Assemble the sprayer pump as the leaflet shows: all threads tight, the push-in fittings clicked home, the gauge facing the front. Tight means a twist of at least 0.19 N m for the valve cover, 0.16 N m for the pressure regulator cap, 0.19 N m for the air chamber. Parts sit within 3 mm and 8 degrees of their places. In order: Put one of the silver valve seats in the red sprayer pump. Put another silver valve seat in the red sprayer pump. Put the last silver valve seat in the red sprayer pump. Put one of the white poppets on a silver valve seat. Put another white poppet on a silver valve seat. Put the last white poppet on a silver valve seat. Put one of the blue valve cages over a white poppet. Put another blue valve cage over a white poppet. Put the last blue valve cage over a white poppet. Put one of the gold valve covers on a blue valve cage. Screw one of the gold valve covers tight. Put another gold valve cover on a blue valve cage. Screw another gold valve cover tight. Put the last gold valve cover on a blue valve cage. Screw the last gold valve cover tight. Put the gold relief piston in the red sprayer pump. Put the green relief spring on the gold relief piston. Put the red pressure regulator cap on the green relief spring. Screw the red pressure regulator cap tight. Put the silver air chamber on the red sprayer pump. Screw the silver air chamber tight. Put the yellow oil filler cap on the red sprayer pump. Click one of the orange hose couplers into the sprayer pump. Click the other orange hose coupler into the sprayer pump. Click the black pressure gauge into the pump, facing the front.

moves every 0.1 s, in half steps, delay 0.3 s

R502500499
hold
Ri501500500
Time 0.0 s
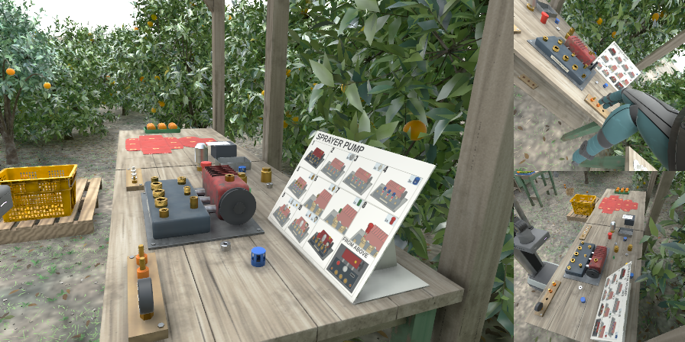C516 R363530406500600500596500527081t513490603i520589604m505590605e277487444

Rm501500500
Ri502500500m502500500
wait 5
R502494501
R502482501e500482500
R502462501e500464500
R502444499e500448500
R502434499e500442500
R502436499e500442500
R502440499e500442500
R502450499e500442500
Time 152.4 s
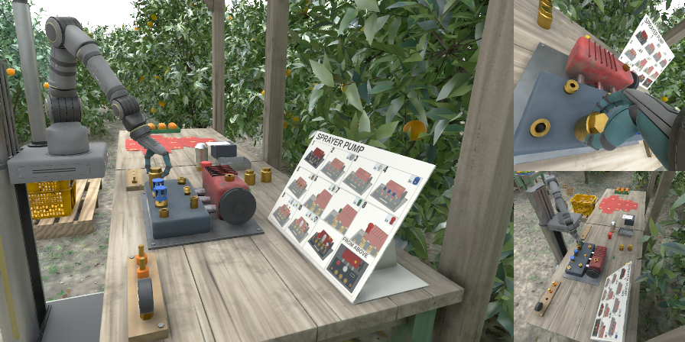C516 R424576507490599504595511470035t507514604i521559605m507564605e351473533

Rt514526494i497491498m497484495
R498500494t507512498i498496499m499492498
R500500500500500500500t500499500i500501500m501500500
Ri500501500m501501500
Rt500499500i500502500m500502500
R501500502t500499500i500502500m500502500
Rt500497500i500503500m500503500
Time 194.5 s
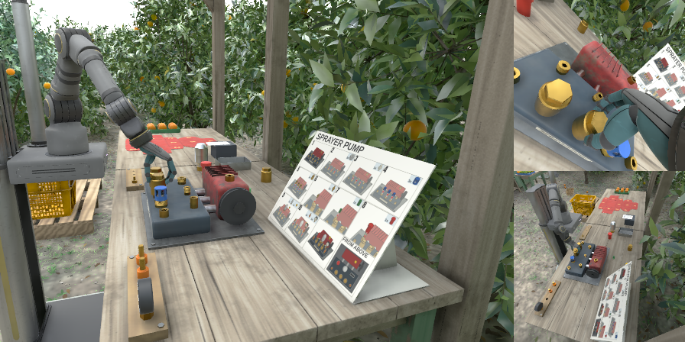C516 R430577489489599500599510506036t508513604i521561605m506563605e362480526

R498498494498518501500t513528493
hold
Rt515528493
hold
Rt512524494i497489497m498486495
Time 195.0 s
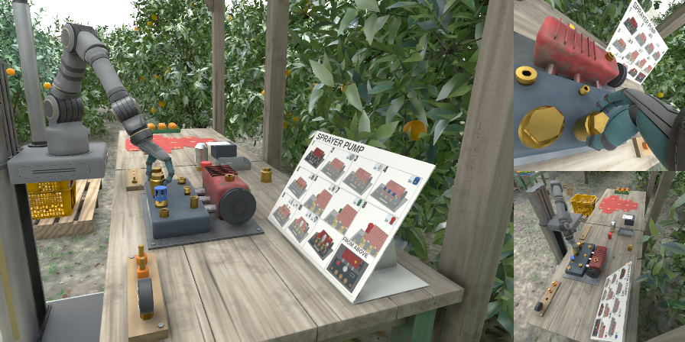C516 R430577489491600504594510468036t507514604i522561605m506563605e362478532

Rt505510499i498495499m499494499
R500496500500500500500t499500500i499500500m500501500
Rt500499500i500501500
R500496500t500498500i500501500m501502500
Rt500498500i500502500m500502500
Rt501495500i500504500m500504500
R503476503t503492500i499510500m500509500
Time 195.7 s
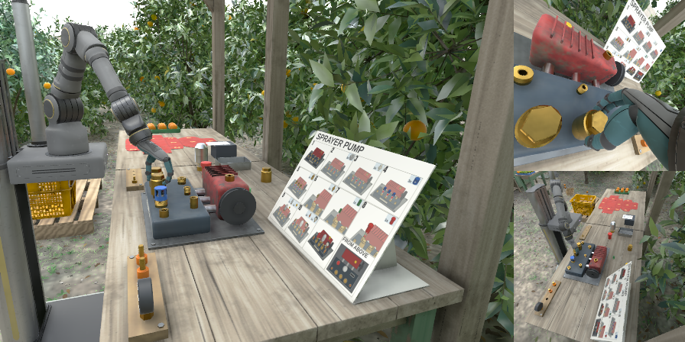C516 R430576489491600504594510468040t507512604i522563605m506565606e362478532

R507450510t504492500i499511500m499509500
R526430532t504495500i499508500
R550428561i499503500
R574438585
R586454600502502499500t501500500
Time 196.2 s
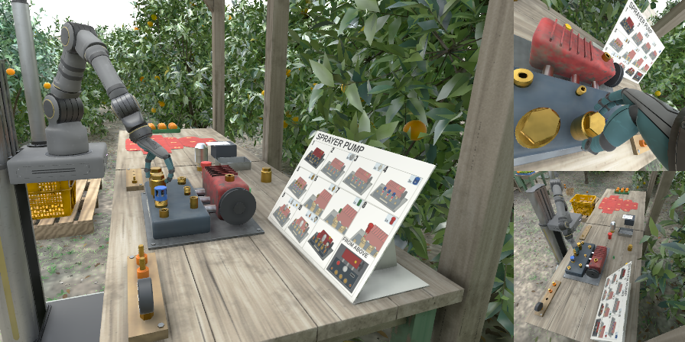C516 R431570490491600504594510468058t511504604i521575606m506575606e361476535

R592468607509508495500
R593482609518518491500
R595492608525524485500
R595502608530528481500
R597510608531528479500
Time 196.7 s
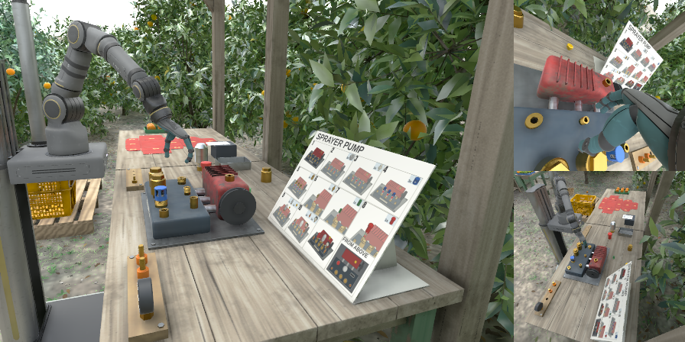C516 R445561507492599506593510466059t512503604i520575606m505575606e364476545

R597518608533526478500
R596528606533522476500
R593534603534518474500
R593542601534514472500
R592548599534508472500
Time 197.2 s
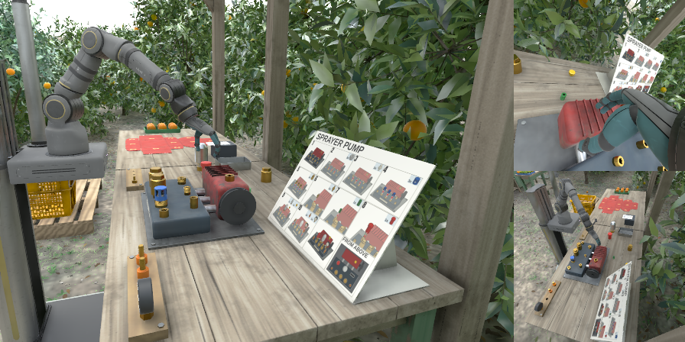C516 R465563529507596526587507451059t512503604i520575606m505575606e373481550

R593556596532502472500
R593560594530498475500
R594562590530494475500
R591562587528492475500
R586560576525494478500
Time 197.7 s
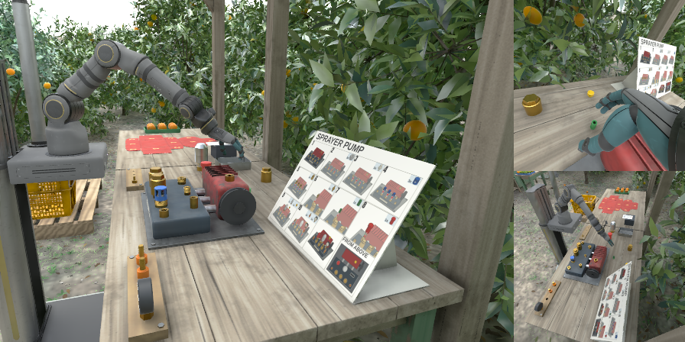C516 R484572550526585546585503447059t512503604i520575606m505575606e384493545

R574552562518496484500
R552538544512498490500
R530522525
hold
hold
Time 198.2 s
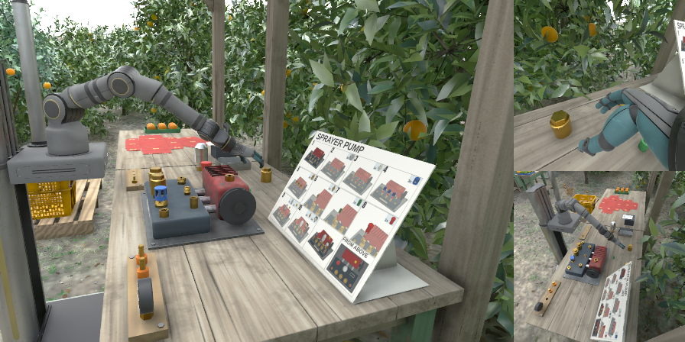C516 R501583567534572560587501451059t512503604i520575606m505575606e394514540

R500500500
hold
hold
R523522531
R544542562
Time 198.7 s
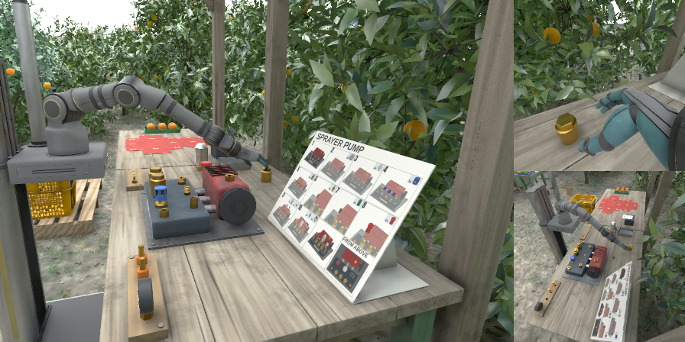C516 R504585569534571562587500451059t512503604i520575606m505575606e395517541

R549550580499500498500
R545546572
R528536563
R513522548499496498500
hold
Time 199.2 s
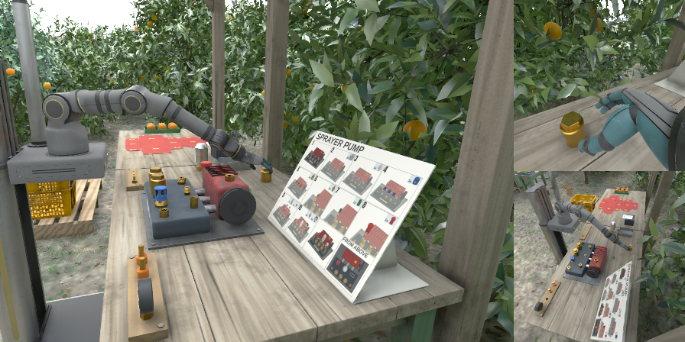C516 R510592576535571562587501450059t512503604i520575606m505575606e398532554

hold
hold
hold
R500500500
hold
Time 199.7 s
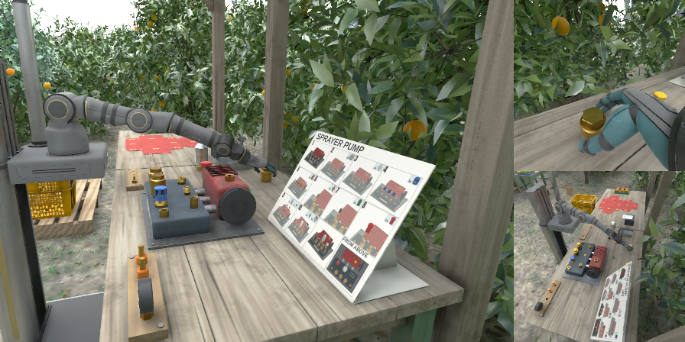C516 R512595583534571562587500452059t512503604i520575606m505575606e397544558

hold
hold
Rt500505500i500496500m500495500
hold
Rt500505500i500496500
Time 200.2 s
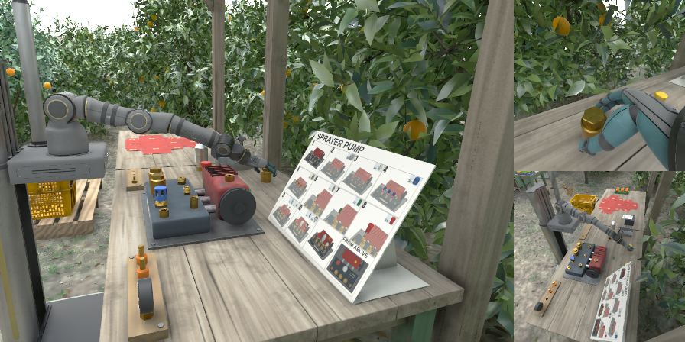C516 R512595583534571562588500452059t512503604i520575606m505575606e397545558

Rt500505500i500496500m500495500
Rt500504500i500496500m500495500
Rt500504500i500495500m500495500
Rt500504500i500495500m500494500
Rt500504500i500495500m500494499
Rt500504500i500495500m500499499
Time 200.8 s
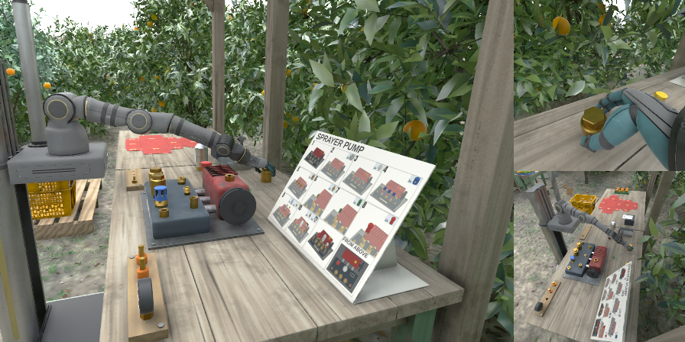C516 R512595583535571562587500452045t512510604i520569606m505568606e397545558

Rt500499500i500494500
Rt501509499i499496499m500495499
Rt501519496i499492498m500489497
Rt502529492i498488497m500485496
Rt502528493
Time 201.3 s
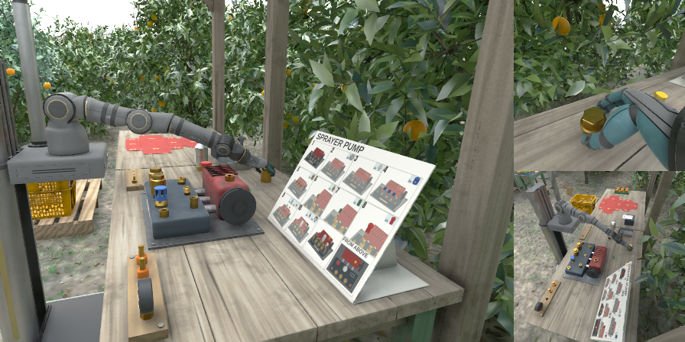C516 R512595583535571562587500452041t512511605i520563606m505565605e397545558

R499484496500498500500t502528493i499486497m499485496
R498456494500492500500
R494426487500482500500
R482404480500468500500
R469394469500458500500
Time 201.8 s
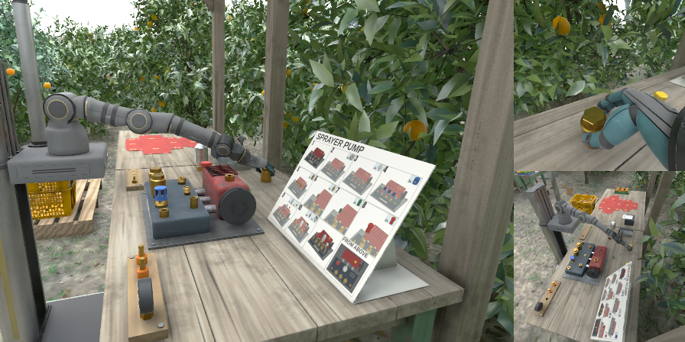C516 R512595583534571562588500452037t512514604i520563605m505563605e397541558

R456390460500452500500
R442392450500450500500
R429398441500450500500
R418404431502456499500
R407412426502466499500e453396436
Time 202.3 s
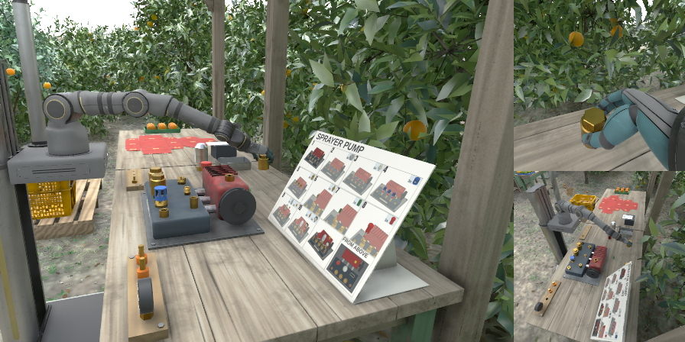C516 R506575577517571568597500477037t512513604i520562605m505563605e397522548

R397424423500476500500
R387436424501484502500
R380452426
R372470428501496502500
R386484441
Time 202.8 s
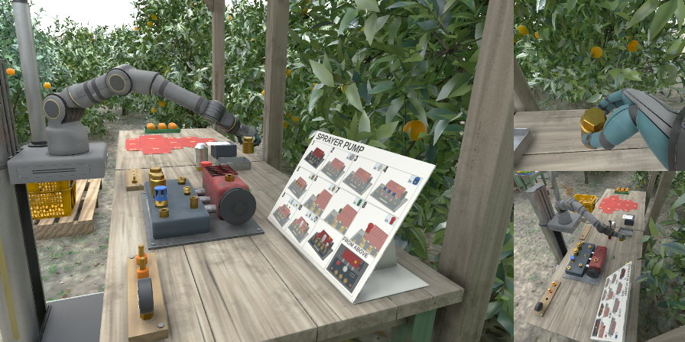C516 R487558563501571571600499499037t512513604i520562605m505563605e387501535

R423494461
hold
R485500492
hold
hold
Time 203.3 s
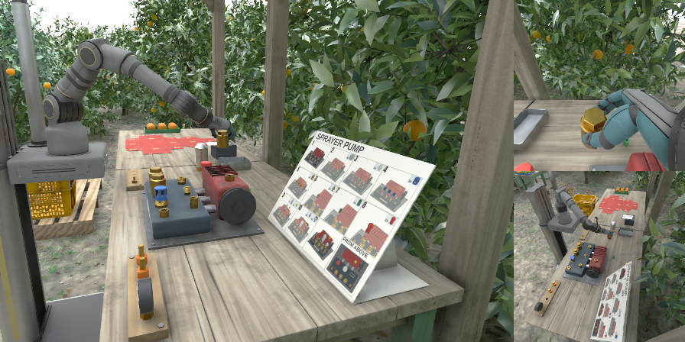C516 R469554553500571571600499501037t512513604i520562605m505563605e374487529

hold
B499498500
B496491500
B491481500
B485471500
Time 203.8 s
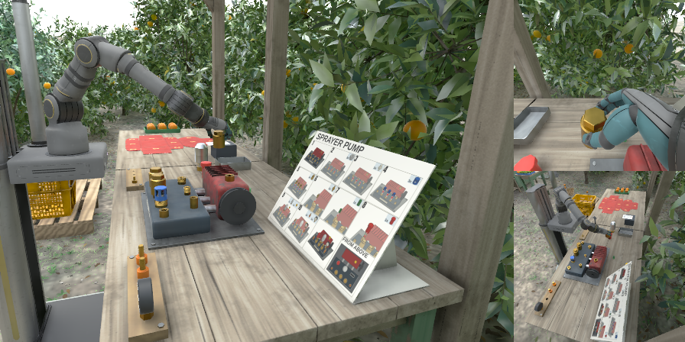C516 R468554553500571571600500501037t512513604i520562605m505563605e373487529

R500498494 B480461501
B476454501
B474448500
B472444500
B471442501
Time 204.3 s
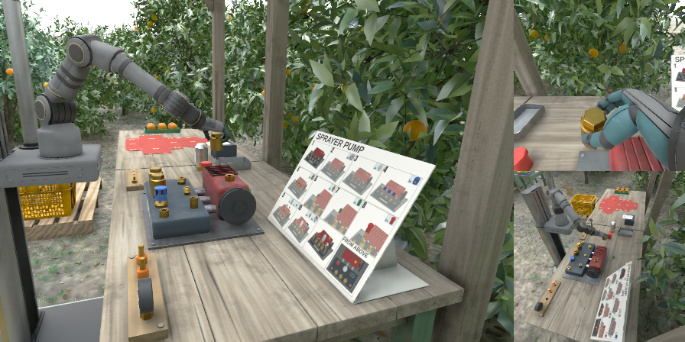C516 R466554537499571571600500501037t512513604i520562605m505563605e371487510

Rt504528492i498487497 B470442501
B471443501
B474447500
B477453500
B480461501
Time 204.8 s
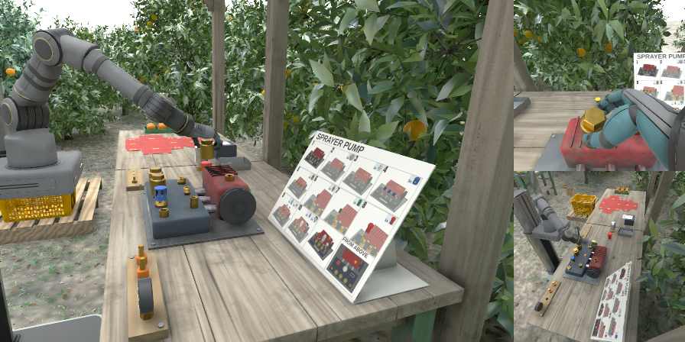C516 R462554503499571571600500501037t512513604i520562605m505563605e368487476

B485470501
B490480500
B495490500
hold
hold
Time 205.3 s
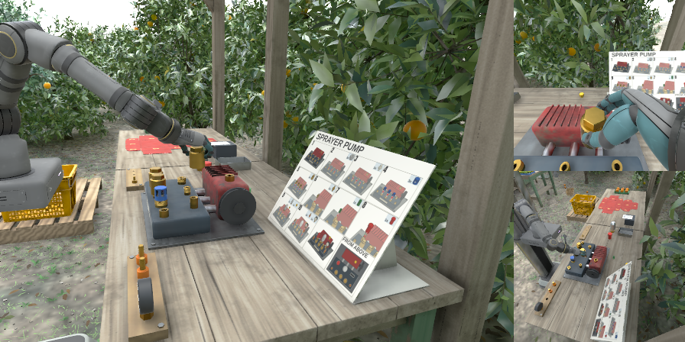C516 R460554478499570571600500501037t513514604i520562605m505563605e366487454

Rt502528492m500486495
hold
hold
hold
R479502493500506500500
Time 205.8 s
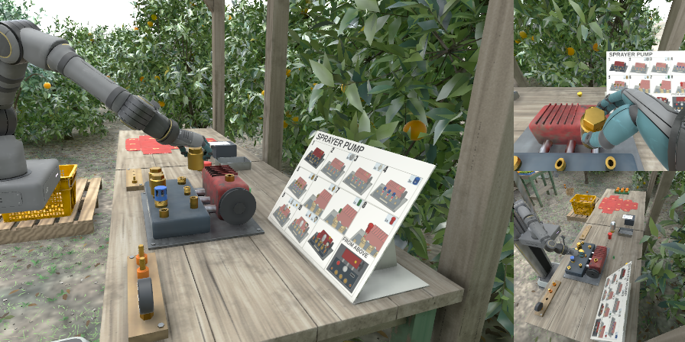C516 R460554478499571571600500501037t513514604i520562605m505563605e366487454

R454506484500514500500
R428510474500524500500
R411514471500532500500
R405522471500536500500t501528492
R407530472500538500500
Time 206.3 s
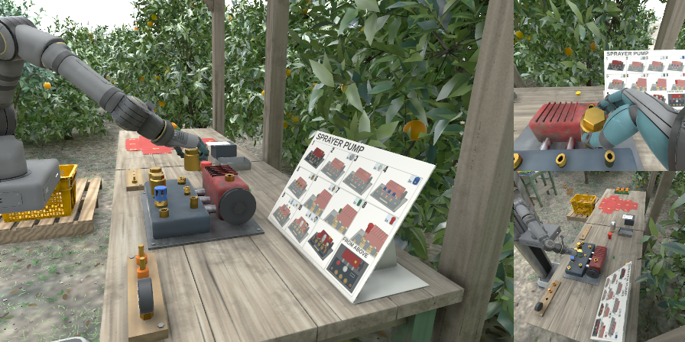C516 R455555476504571571600500495037t513514604i520562605m505563605e361483453

R421540477501534502500
R438546480499530502500
R461536488
R481522493
hold
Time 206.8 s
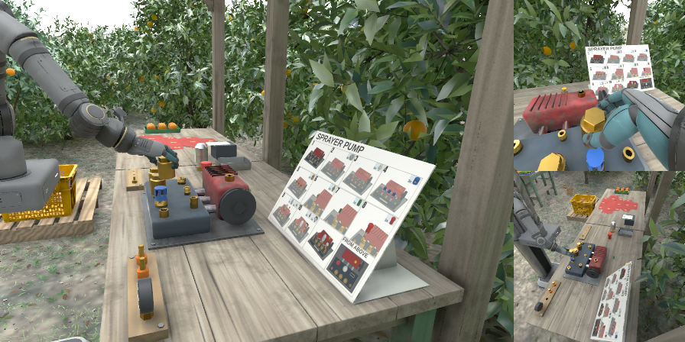C516 R438561470521570568596499471037t511514604i520562605m505563605e349476455

hold
hold
hold
R504506505491502505500
R505514511484502509500
R505522511484500509500
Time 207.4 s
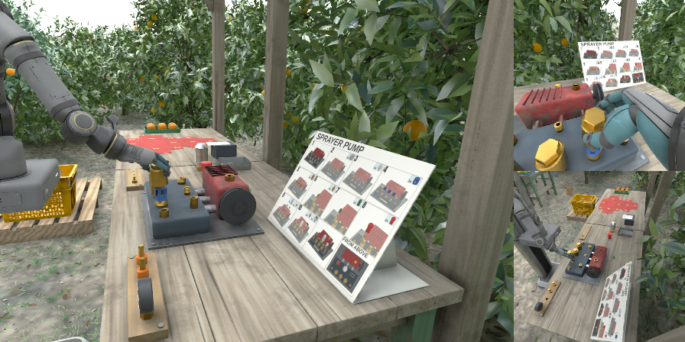C516 R436564469523571567594500467037t511514604i520562605m505563605e348475455

R502526508490500507500
R501528502
R500530500
R500530500
R500530500
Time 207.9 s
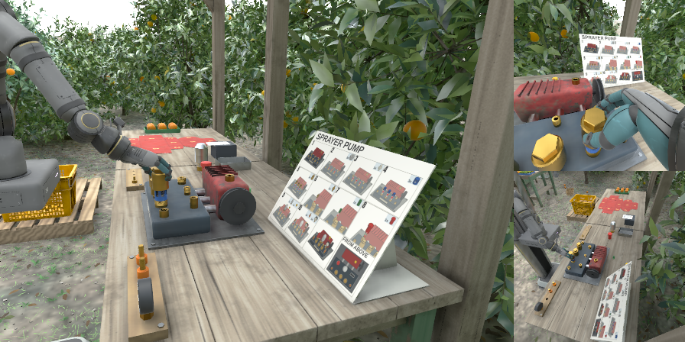C516 R436569471520577561594502467037t511514604i520562605m505563605e350476456

R500530500
R500528500
R500520500
hold
R500504500
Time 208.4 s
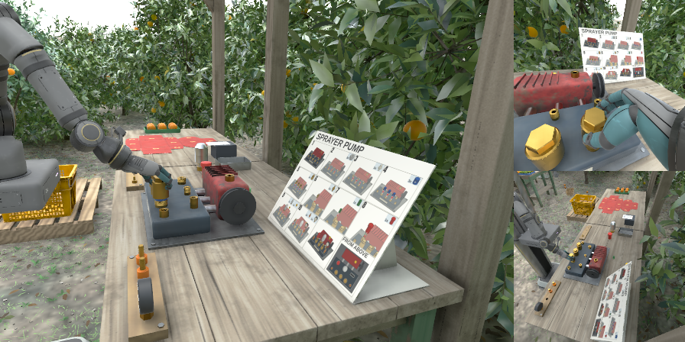C516 R436575471520577561594502467037t511514604i520562605m505563605e353479454

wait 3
Rt502515498i499494499m500492498
R501500502t499500500i500499500m500499500
Rt500499500i500501500m500501500
Rt500499500i500502500m500502500
Rt500499500i500502500m500502500
R501498502498500501500t500498500i500503500m500502500
R502498501487488506500t500492500i500508500m500508500
R503496503472476512500t501493500m500508500
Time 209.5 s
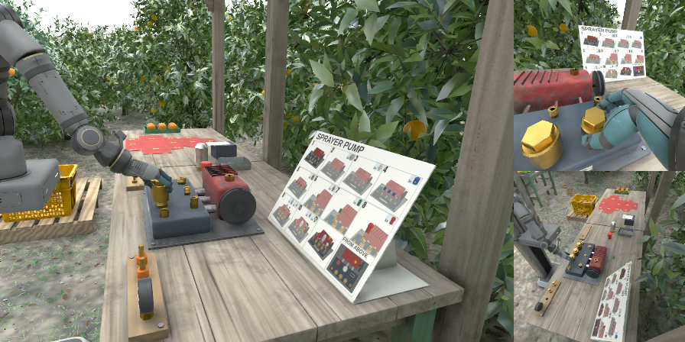C516 R436576471520577560594502467042t512511605i520565605m505566605e354479453

R505494503461468515500t501495500m500506500
R507494502454464515500t501499500m500502500
R507492502452462513500
R505494505449460512500
R506494507449460510500
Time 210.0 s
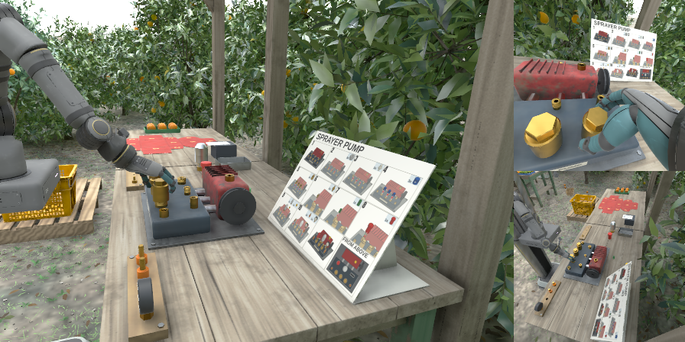C516 R436576471506587548598504481056t512505605i520573605m505574605e354478456

R504496507448460506500
R504496507449458504500
R502496508451460501500
R502496506465470501500
hold
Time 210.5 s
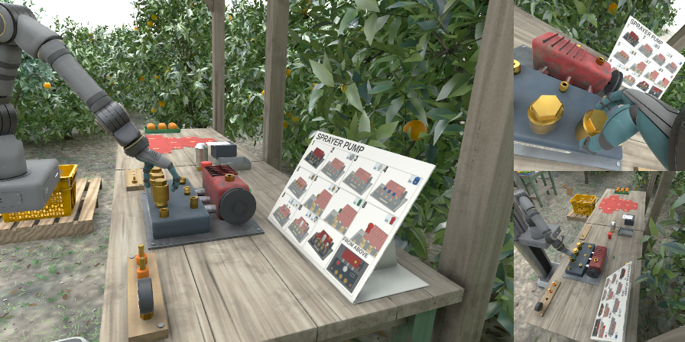C516 R437575471491599512599508509056t512505605i520573605m505574605e356476467

R500498500492494500500
hold
R500500500
hold
hold
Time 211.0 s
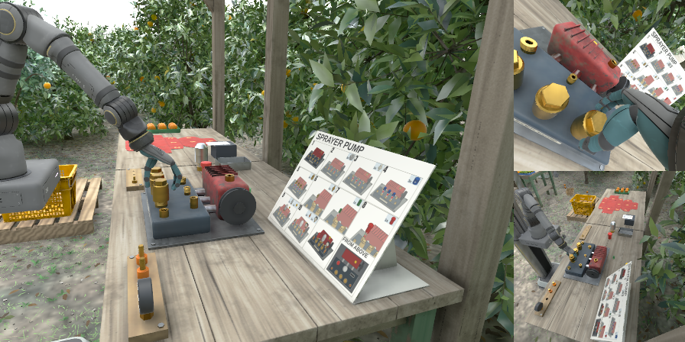C516 R437575471490600499598510518056t512505605i520573605m505574605e356476471

hold
R500502500
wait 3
R500500500t500502500i500497500m500497500
Rt500505500i500495500m500495500
Rm500495500
Rt500504500i500495500m500495500
Rt500504500i500495500m500495500
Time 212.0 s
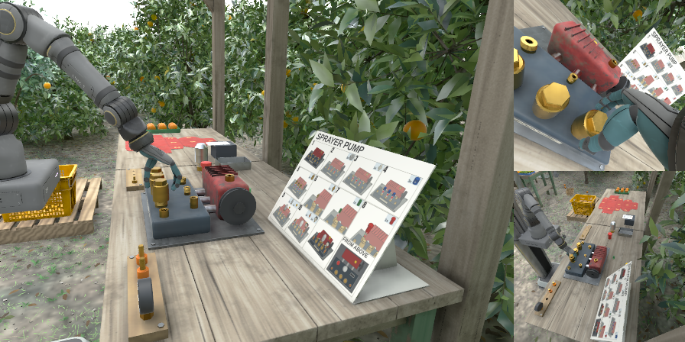C516 R437575471490600498598510517054t513506605i520572605m505572605e356476471

Rt500504500i500495500m500495500
Rt500504500i500495500m500495500
Rt500504500i500499500m500495500
Rt500505499i500498499m500497499
Rt501515498i499493499m500493498
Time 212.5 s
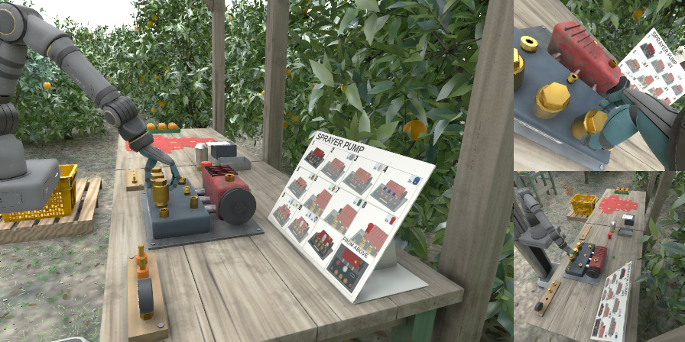C516 R437575471490600498598510517040t513512605i520564605m505565606e356476471

Rt502525494i499487497m500489496
Rt502527493i499486497m500487496
R500500500500504500500t502528493i499485497m500486496
R499500498501530502500
R499500498499560502500
R499500498499588502500t503527492
R499500498498602501500e498516625
R497500497500614500500
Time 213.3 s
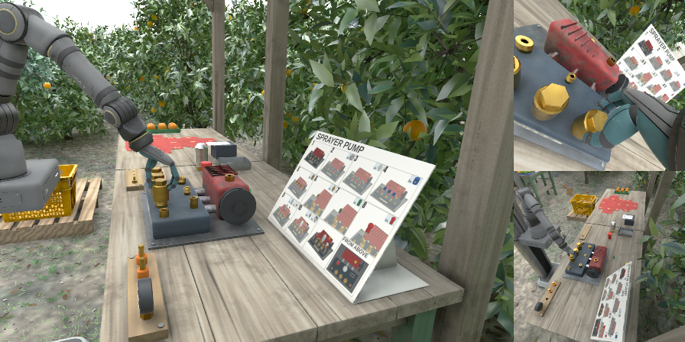C516 R436575471489599500599511505036t512514605i521563605m506563605e356476475

R497500497498626501500
R497498497498636499500
R498496499496642499500
R498496499496646499500
R498498499498646499500t504527493i497485497
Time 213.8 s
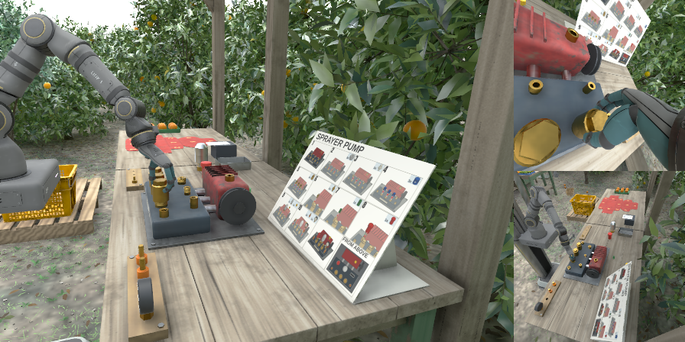C516 R436576471491599509574512434036t512514604i521563605m506564605e357483502

R498498499498646501500
R496498501500644500500
R496498501500644500500
R496498501500646500500
R496500501500646500500
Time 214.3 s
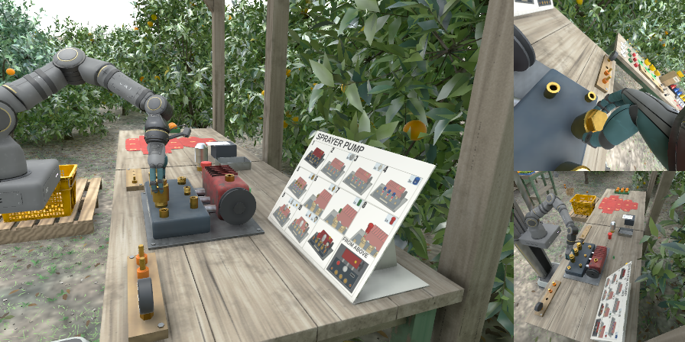C516 R436575471502599511484511402036t513514605i520563605m506563605e366502515

R497500503502646501500
R497500503502644501500
R499500502502644501500
R499498502502624499500
R498498501502584499500
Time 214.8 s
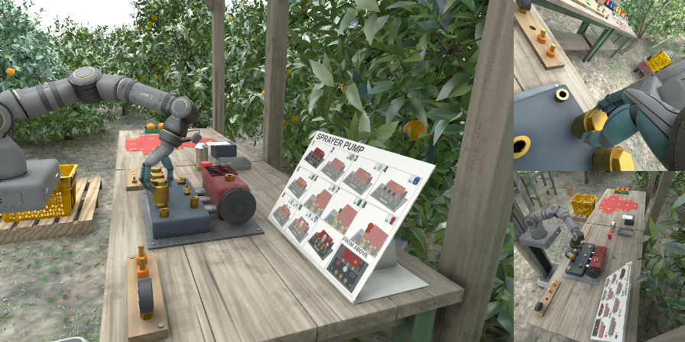C516 R436576471510599504409511461036t514514605i520563605m505563605e380513504

hold
R498498501500516500500
hold
hold
hold
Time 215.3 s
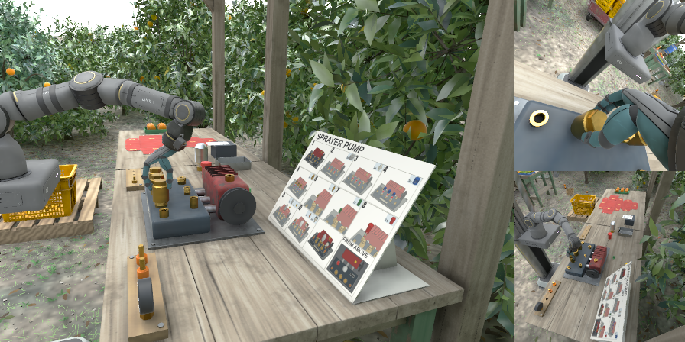C516 R436576471510599498402510515036t514513605i520562605m505562605e384515495

R500498500500496500500t501516497i499492499m500493498
R500498500500492500500t500502500i500499500m500499500
R500498500500490500500t500499500i500501500m500501500e498506509
R500498500499484498500t500499500i500502500m500502500
R499500498499468498500t500499500i500502500m500502500
R499500498500444500500t499498500i500502500m500503500
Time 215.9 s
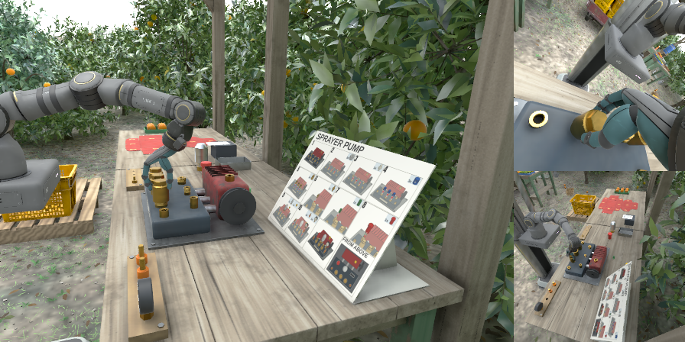C516 R436575471510600499401510513039t514511605i520563606m505563606e384515495

R499500498500408500500t499493500i500508500m500508500
R501498498500378500500t498494499
R501498498500356500500t499497500i500505500m500505500
R503496497498346501500t499500500e431456582
R503496497498342501500t500502500
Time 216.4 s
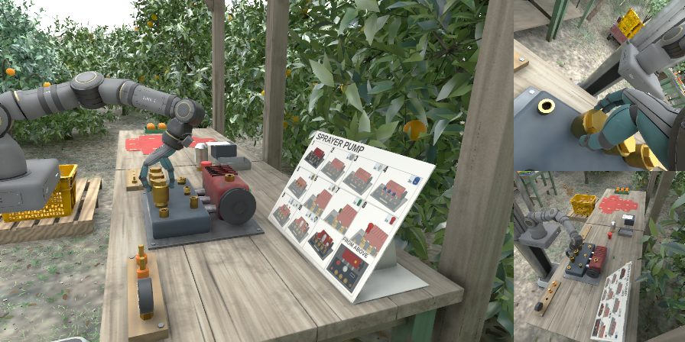C516 R436576471511599505409511461054t513505605i520572606m505571606e381514502

R503496497498340501500
R501498498498340501500
R501500498496338501500
R500500500498338501500
R501500502498340501500
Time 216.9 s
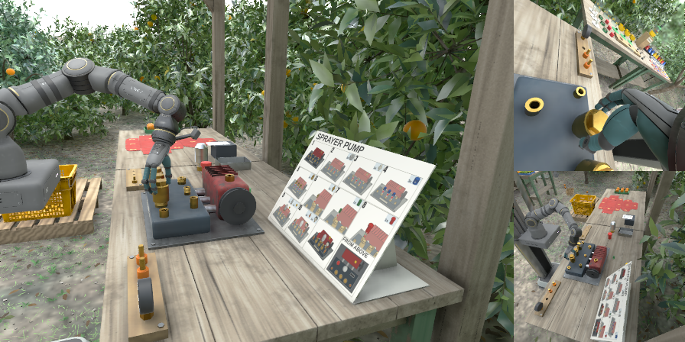C516 R436575471503599512481512403052t513507605i520572606m505572606e367502515

R501502502498346501500
R501502504499354498500
R503498503499368496500
R505494503499384496500
R504490501499396496500
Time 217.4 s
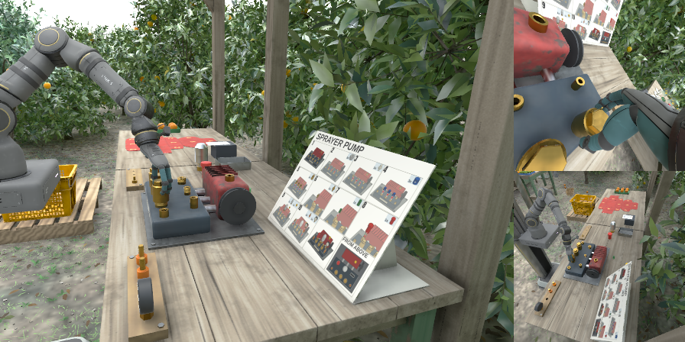C516 R436577471490599508577513437052t513507605i520572606m505572606e357482501

R504490501501400498500
R504492501501398498500e501500379
R504492501503392497500
R504492501503382497500
R502494501504366499500
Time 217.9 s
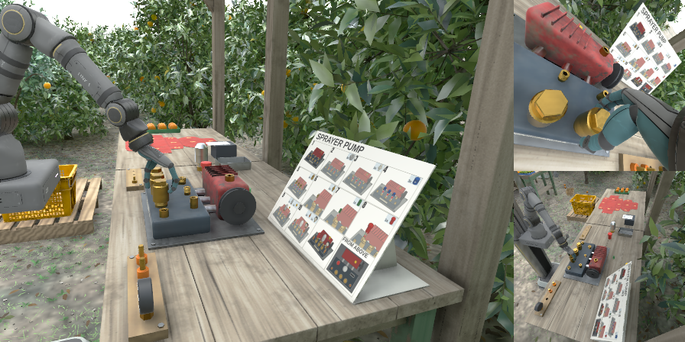C516 R436576471488599498599512507052t513507605i520572606m505572606e356476473

R502496501504352499500
R501498502504344501500
R500498500504342501500
R498500499502342501500
R497500497502342501500
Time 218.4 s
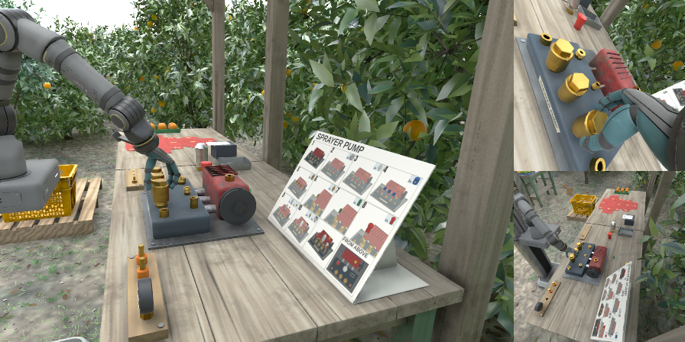C516 R436575472495599489544512589052t513507605i520572606m505572606e362483456

R495502497501342502500
R495500495501342502500
R495500497501342502500
R497500497501342502500
R497500497499342502500
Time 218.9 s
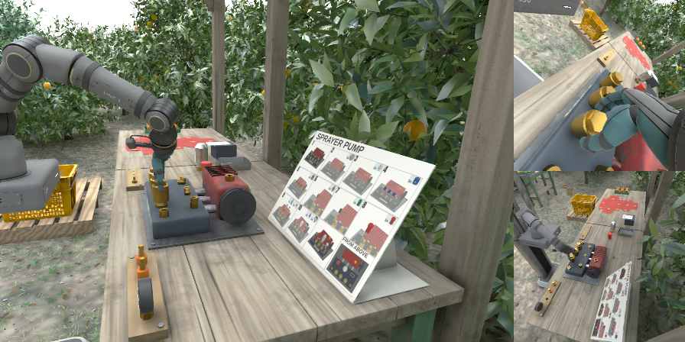C516 R436575471507599491441511580052t513507605i520572606m505572606e376499453

R499498498499368502500
R500498500499414502500
hold
hold
hold
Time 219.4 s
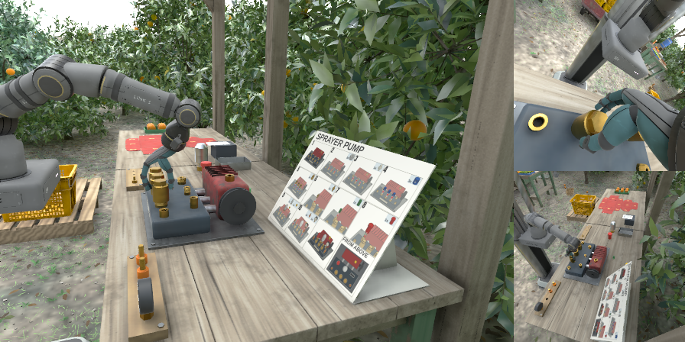C516 R436575471510599499401510508052t513507605i520572606m505572606e383506462

hold
hold
Rt500505500i500496500m500495500
hold
Rm500495500
Rt500504500i500496500m500495500
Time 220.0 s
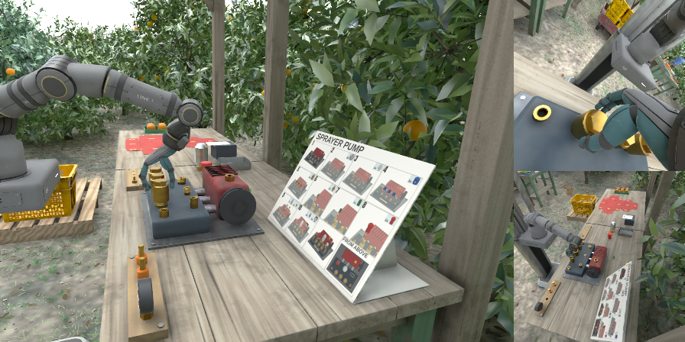C516 R436575471510599500401510501051t513508605i520571606m505571606e383506463

Rt500499500i500495500m500494500
Ri500495500m500494500
Ri500494500m500499500
Ri500494500
Rt500506499i499497499m500496498
